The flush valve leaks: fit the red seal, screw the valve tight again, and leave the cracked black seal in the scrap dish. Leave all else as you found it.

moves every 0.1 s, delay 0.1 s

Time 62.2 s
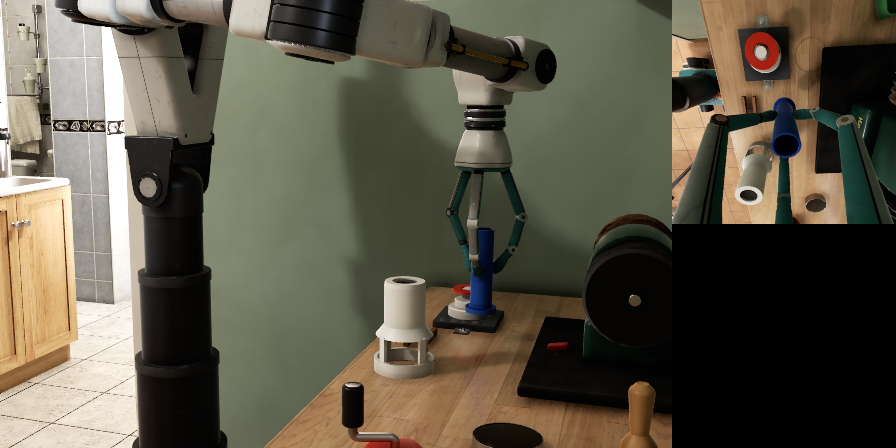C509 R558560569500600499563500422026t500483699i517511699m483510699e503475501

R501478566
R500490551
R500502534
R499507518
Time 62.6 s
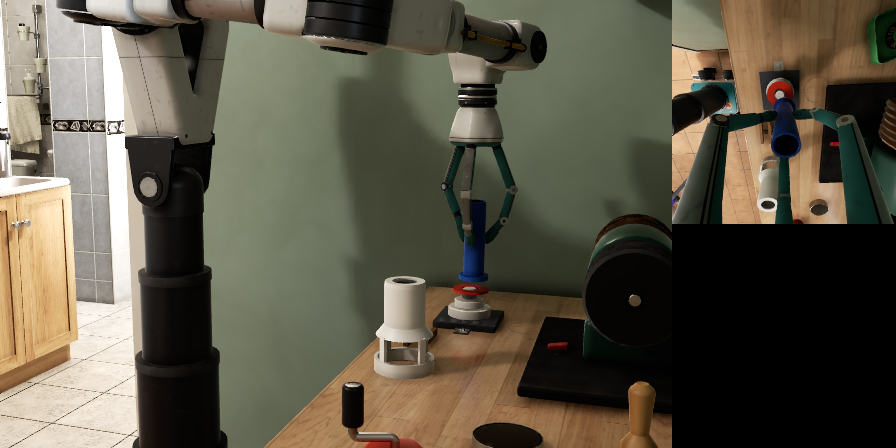C509 R558556587500600499563499422026t500483699i517511699m483510699e509474513

R499506508
hold
hold
hold
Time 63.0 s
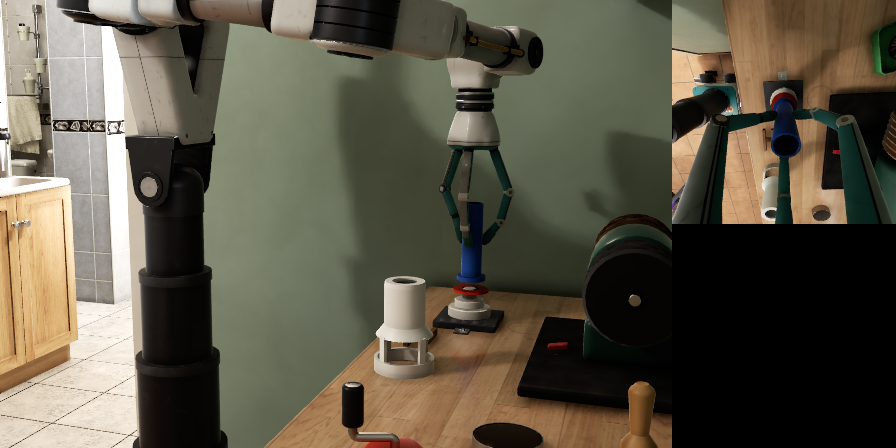C509 R558557589500600500563500422026t500483699i517511699m483510699e509475515

R499503502m527485488
R498506503499500499500
R498509503498500499500
R499510503
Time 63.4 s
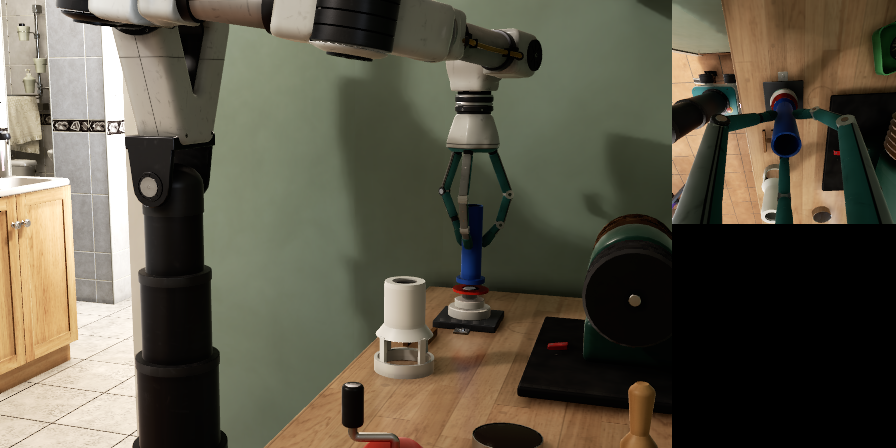C509 R557559589501600499563499422026t500483699i518511699m483510699e510476515

R499511502
R499511501
R499512501
R499512501t500521492i472484488m527483488
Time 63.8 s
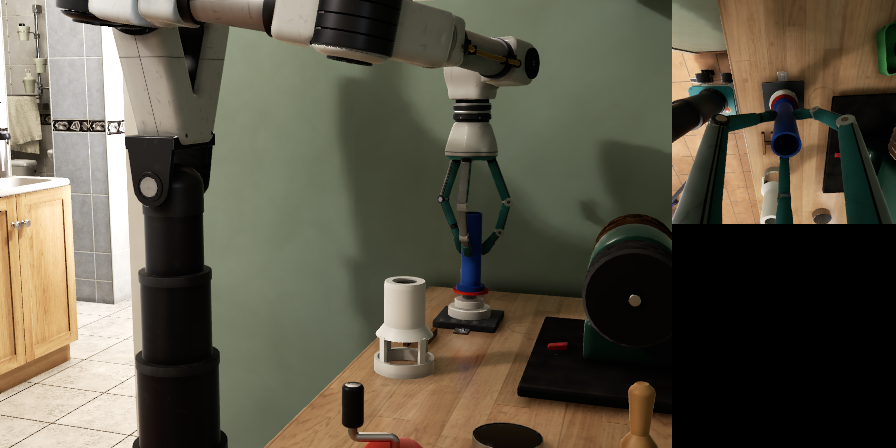C509 R557562589501600498563498422026t500483699i518510699m483510699e510477516

R500513501t500523491i469483486m531482486
R500512501t500526490i465481484m534480484
Rt500526490i465480483m535479483
Ri465479483
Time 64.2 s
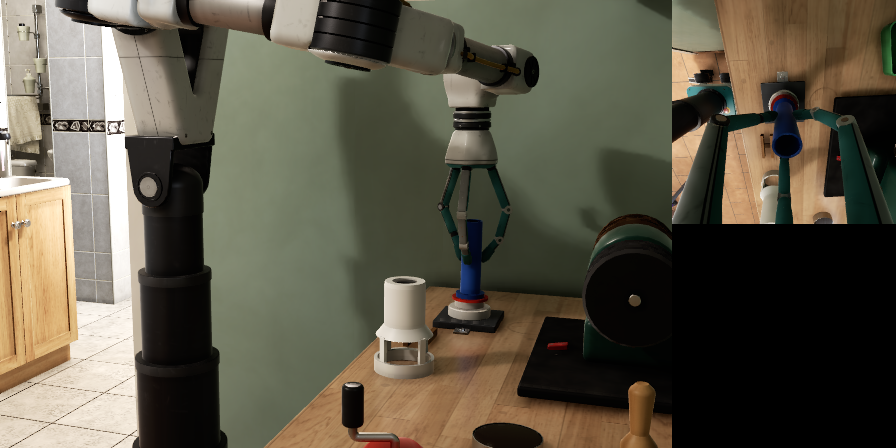C509 R557565589501600498563498422025t500483698i517511699m483510699e510478516

Rm535480483
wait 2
R499502501t500513496i482489493m518489493
R499500501500501501500t500499500i500500501m500500501
Ri501500500m499500500
R500500501t500499500i501500500m499501500
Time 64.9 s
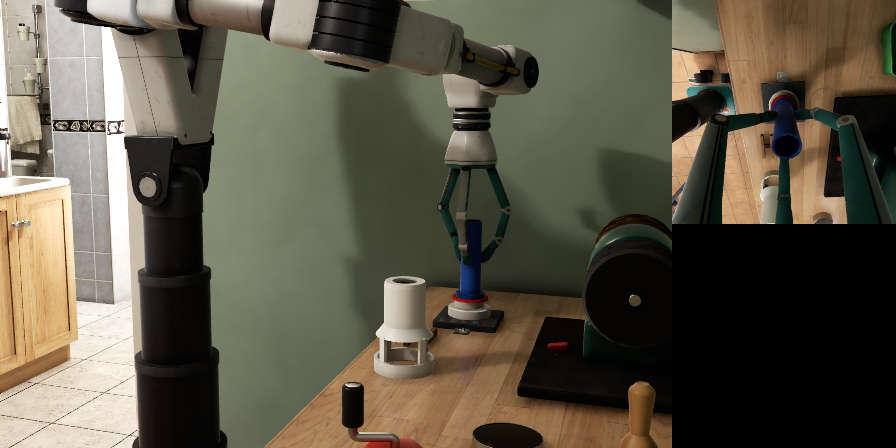C509 R557565589501600498562498422028t500482699i518512699m482511699e510479517

Rt500499500i501501500m499501500
R499496502t500498500i501501500m498501500
R499487502t500489500i507504500m493504500
R499474501t500484501i512506500m488506500
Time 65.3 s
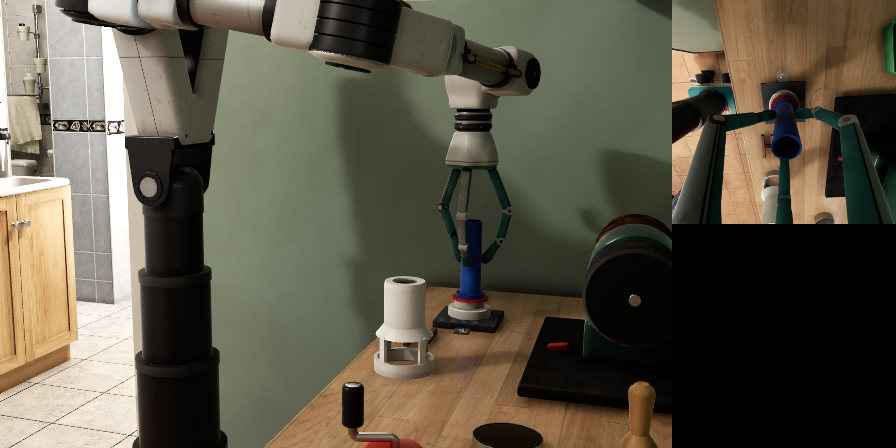C509 R557565589500600498562499422033t500479699i520513699m479513699e510478516

R497457497500498499500t500482501i515508500m485508500
R493446490500493500500t500483500i515508500m485508500
R484453471500482500500t500484500i515508500m485508500
R474468453500470501500t500484500i515508500m485508500
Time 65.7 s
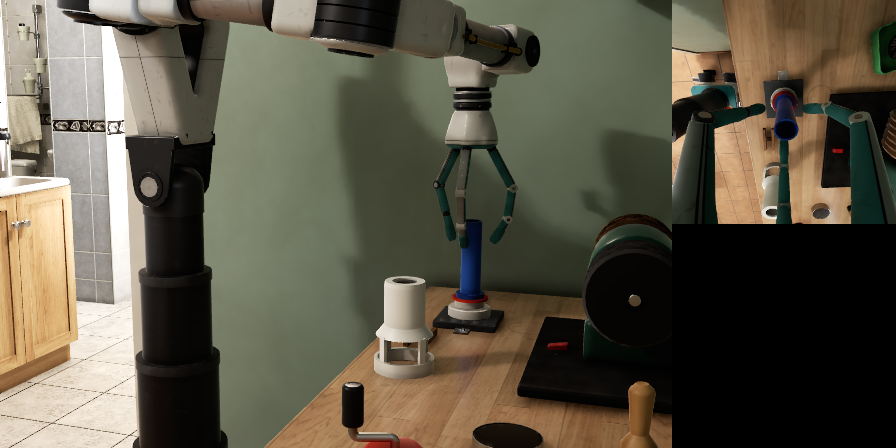C509 R557552587501600498565498424077t500455699i539523700m461522699e509471512

R466485437500461501500t500487500i511506500m489506500
R461495430500456501500m494504500
R460500428500454501500
R459502429500453501500
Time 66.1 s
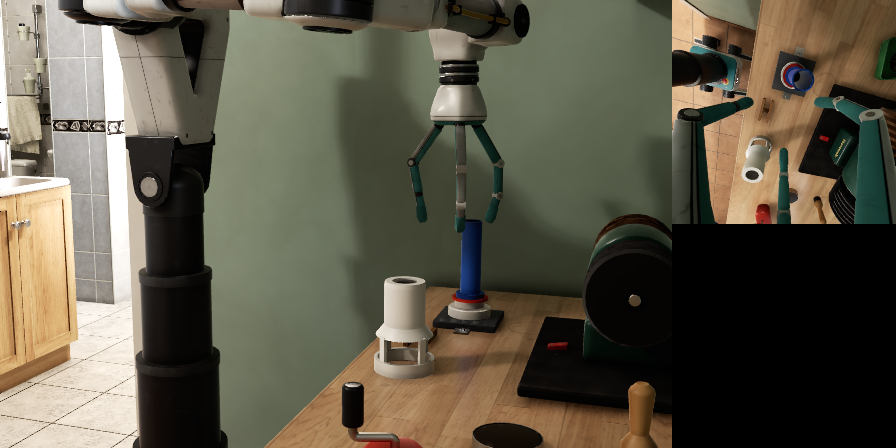C509 R545547565501600499592498461107t500440699i552530700m448530700e496468491

R460503429500453501500e441494442
R460503430500454502500
R462506432500456502500
R465511438500459501500
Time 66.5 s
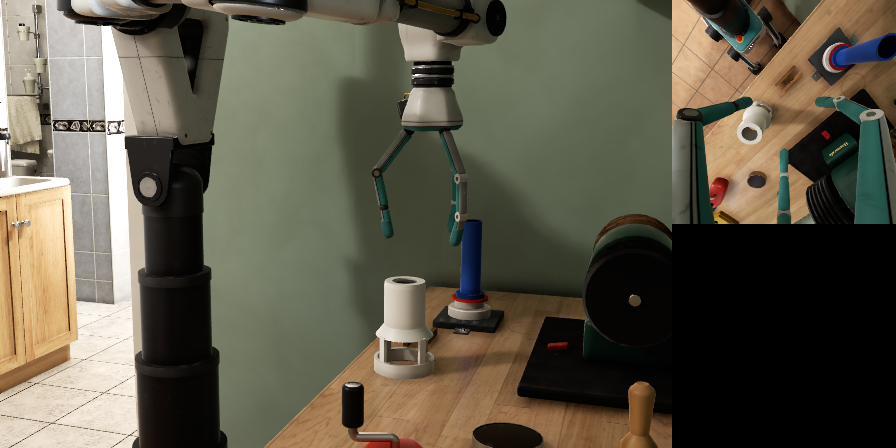C509 R534549543501600500599499510107t500440699i552530700m448530700e478466474

R474519455500470501500
R485524475
R493520491499492501500
hold
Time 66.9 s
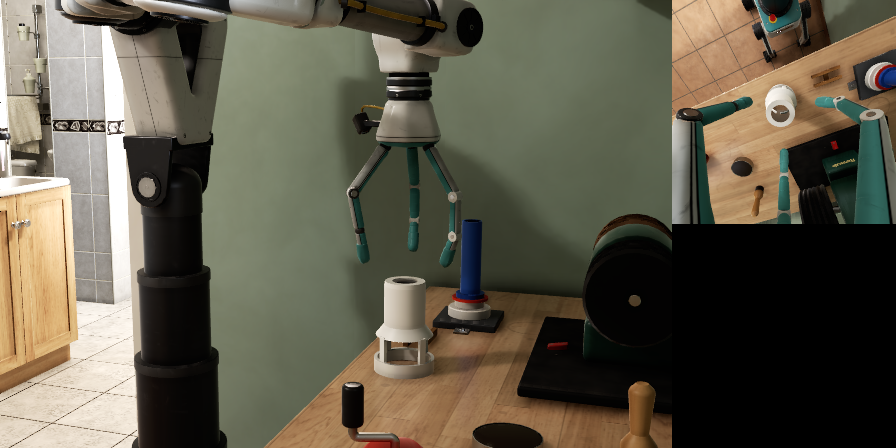C509 R527554531500600501594500535107t500440699i552530700m448530700e467469467

hold
hold
hold
R500512501t500503500i498499500m502499500
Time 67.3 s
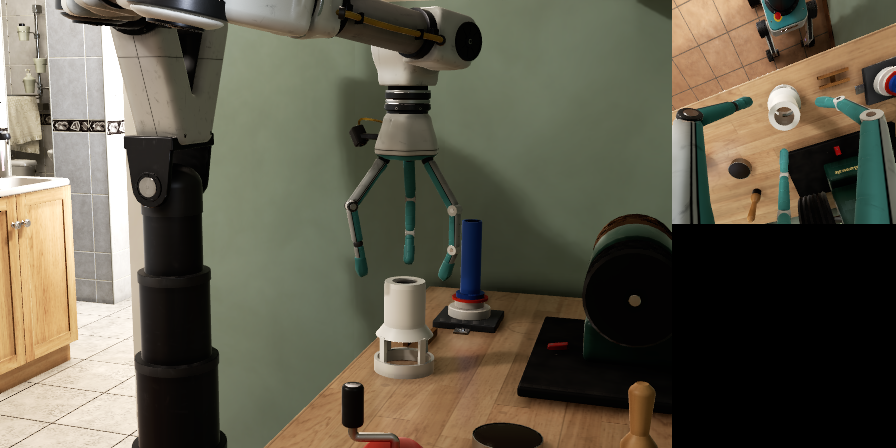C509 R527556531500600500593500536107t500440699i552530700m448530700e467469467

R500525502t500509500i493496500m507496500
R500533502t500512500i490494500m510494500
R500532502500500499500t500512500i490494500m510494500
R499523501t500512500i490494500m510494500
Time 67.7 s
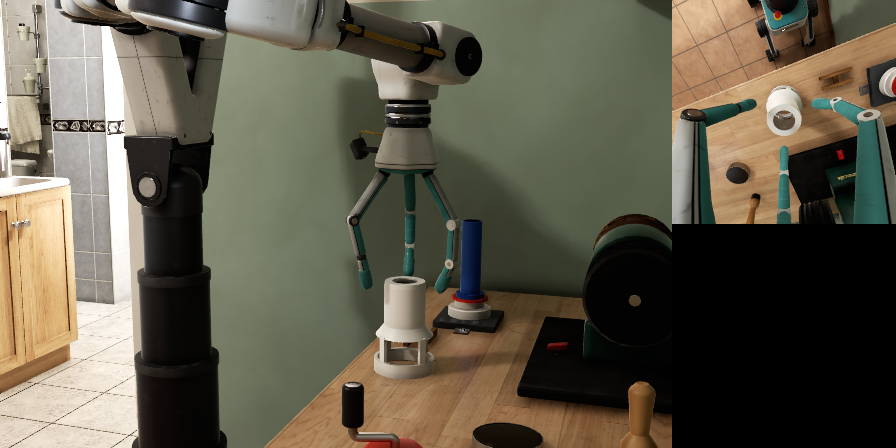C509 R527565531499600500593501536084t500452699i542524700m458524699e468473468

Rt500512500i490494500m510494500
Rt500512500i490494500m510494500
Rt500512500i490494500m510494500
Rt500502500i497498500m503499500
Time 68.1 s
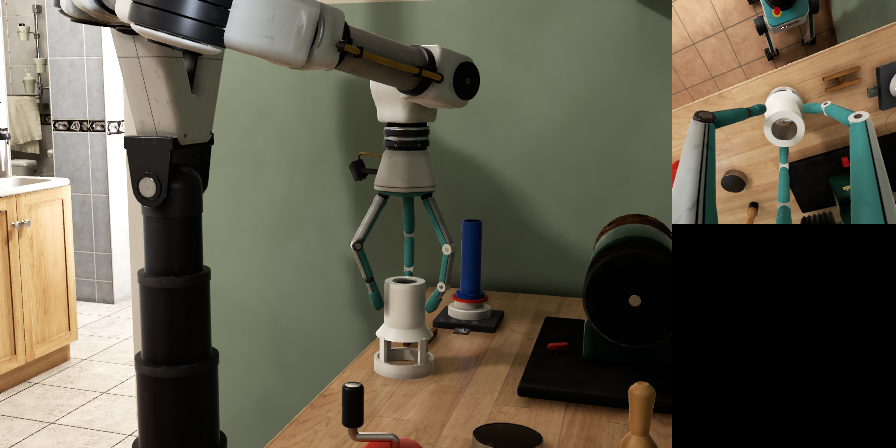C509 R527568531500600500593500536057t500467699i531518700m469518700e468475468

R500497502t500508498i489493497m511494497
R500488502t500516496i479488494m521488494
R500475503t500521494i473485491m526485491
R504458510500501500500
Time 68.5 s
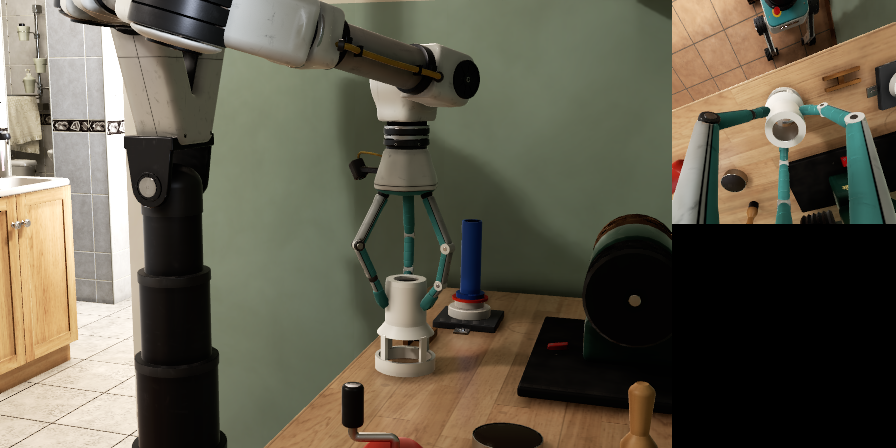C509 R527564531500600500593500536049t500471698i528517699m472516699e468474468

R509446519500502500500t500518495i473484491e513477505
R518443536500503500500m526486492e529475515
R525447549500505500500e542476525
R530452560500506501500
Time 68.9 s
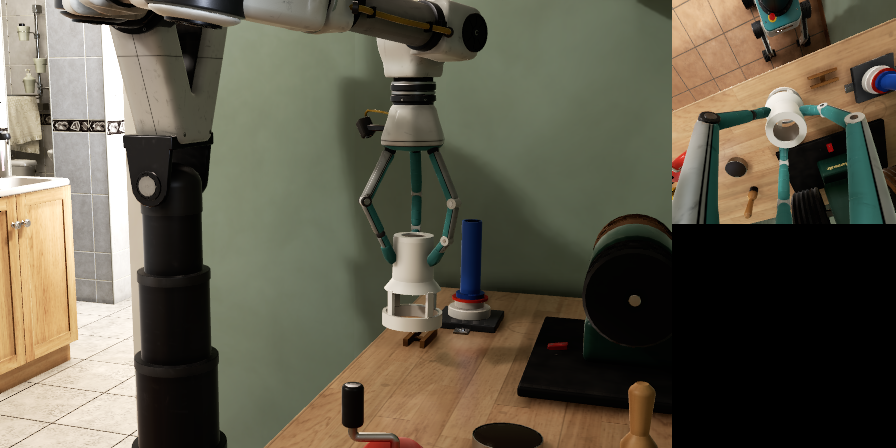C509 R532550539500600500594499533049t500471698i528516699m472516699e475466472

R533455564500506500500
R533455565500506500500
R533456565500507500500
R533456565500507500500
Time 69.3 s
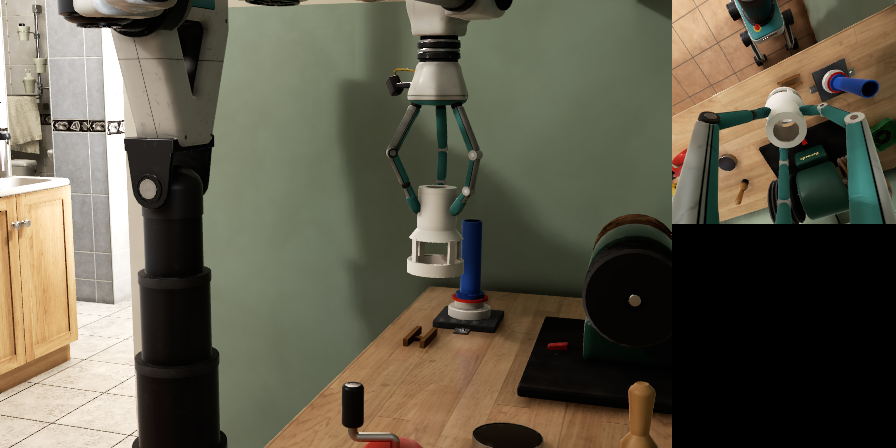C509 R543534561500600500597500526049t500471698i528516699m472516699e492460486

R533457565500507500500
R533457566500506500500
R532463564500506499500
R526489554500505499500
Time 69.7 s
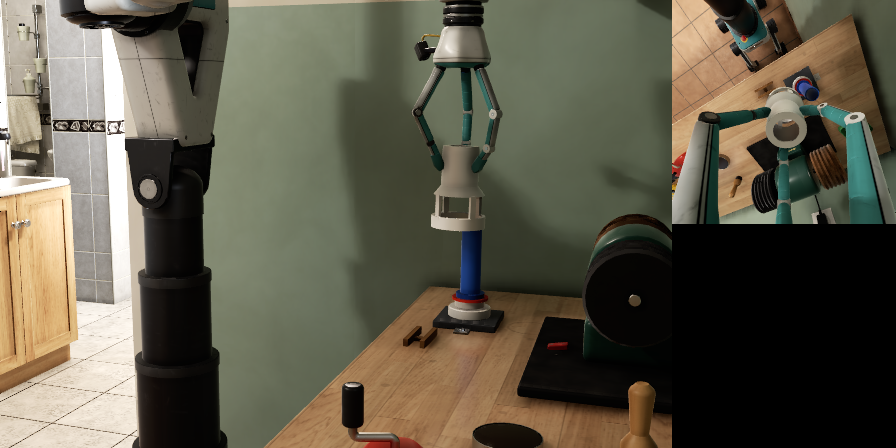C509 R554522581499600500598501519049t500471698i528516699m472516699e505454504

R520519540500504499500
R511546523
R505559511m526487492
R501564504
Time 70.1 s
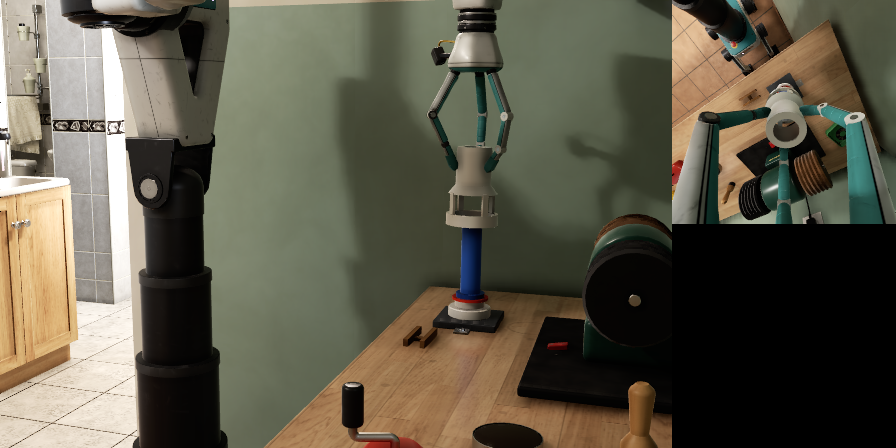C509 R558535589500600500599500516049t500471698i528516699m473516699e510459514

R499564502
R499556501
R499545502
R499529501
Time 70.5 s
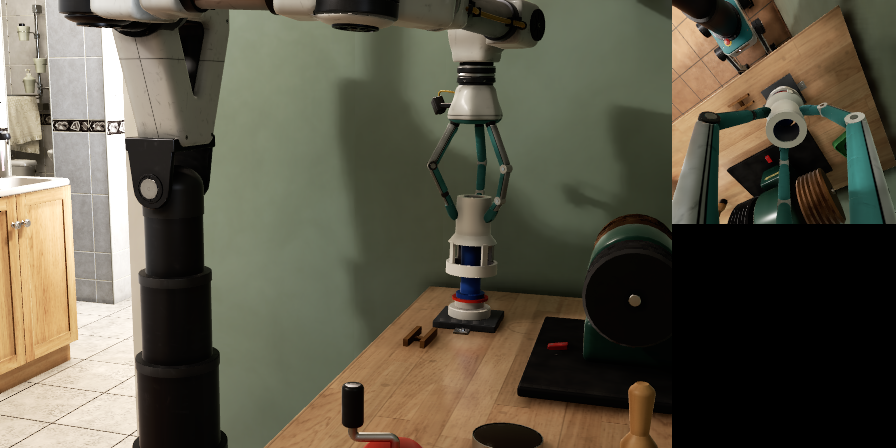C509 R558552589500600500599500516049t500471698i528516699m473516699e510469514

hold
Ri472485491m526487492
hold
hold
